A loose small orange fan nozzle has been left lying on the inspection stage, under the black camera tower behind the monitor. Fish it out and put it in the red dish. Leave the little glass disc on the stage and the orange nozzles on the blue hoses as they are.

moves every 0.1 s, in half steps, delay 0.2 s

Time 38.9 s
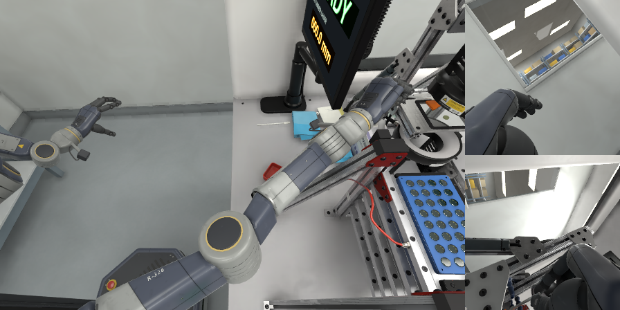C555 R596603359592531523511422562000t515538625i516553626m506544566r490542559l478541553e493601272 L385645393531571563469571436095t515512623i521394624m504394625r487393622l472396602e295584345

R497498490
hold
Rt502508498i501493498
hold
R498498496502500500500
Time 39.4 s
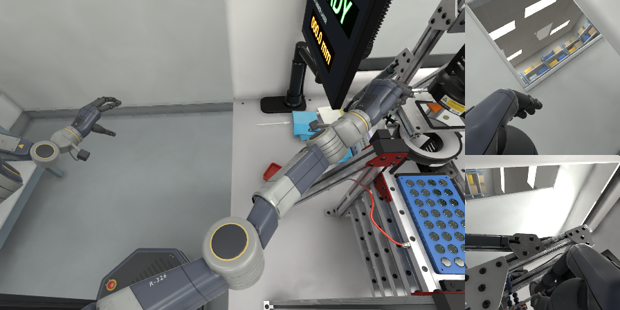C555 R595603357593531521512422562000t515538625i516553626m506544566r490542559l478541553e495601270 L385645393531571563469571436095t515512623i521394624m504394625r487393622l472396602e295584345

R497490494510500501500
R497484492518502502500
R501482488523502505500
R502486486525502507500
R504486483525504509500
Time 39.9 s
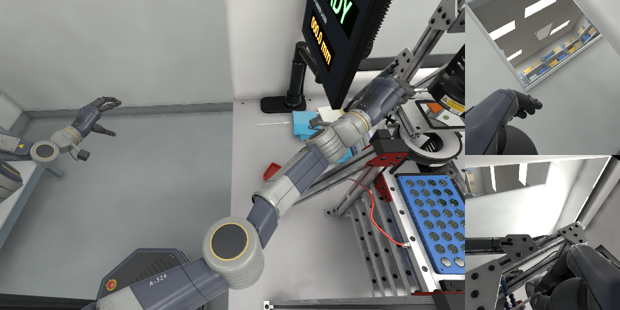C555 R596600357592530524514416552000t516539625i516554626m506544566r490542559l478541553e495602270 L385645393531571563469571436095t515512623i521394624m504394625r487393622l472396602e295584345

R504488483524504511500
R504490485523504509500
R504494485523504507500
R500498486521502506500
R502498486521504506500
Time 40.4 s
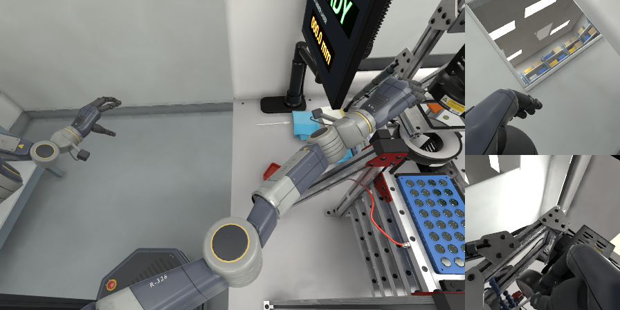C555 R597598354591532527522408533000t516539625i516554626m506544566r490542559l478541553e494602270 L385644393531571563469571436095t515512623i521394624m504394625r487393622l472396602e295584345

R502500486521504508500
R500500486523504507500
R502500484523504505500
R502500486519502506500
R501500490510502503500
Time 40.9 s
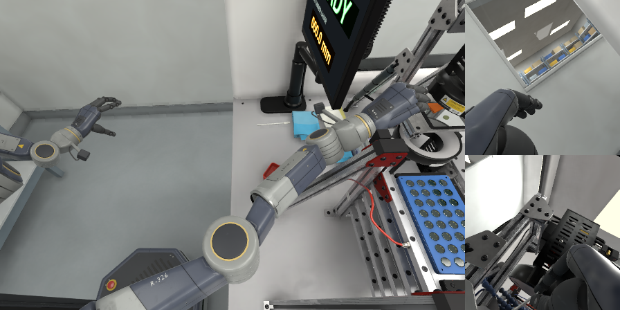C555 R598598351590531531529405512000t516539625i516554626m506544566r490542559l478541553e494604272 L385645393531571563469571436095t515512623i521394624m504394625r487393622l472396602e295584345

hold
R496498498500500500500
hold
hold
R500502498498500502500t500507498
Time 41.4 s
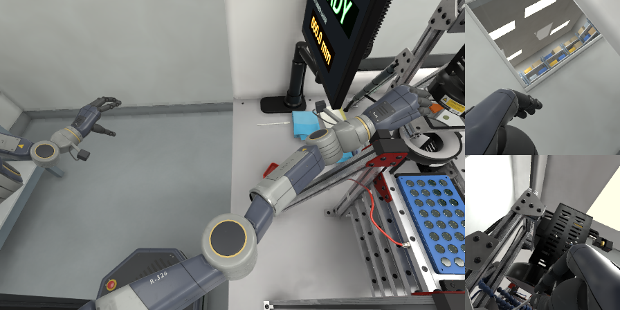C555 R599598350589531532531405506000t516539625i516554626m506544566r490542559l478541553e493605273 L385645393531571563469571436095t515512623i521394624m504394625r487393622l472396602e295584345

R500504500497498504500
R496504502497496504500
R492502503498496502500
R491500505500494500500
R489500505500494500500
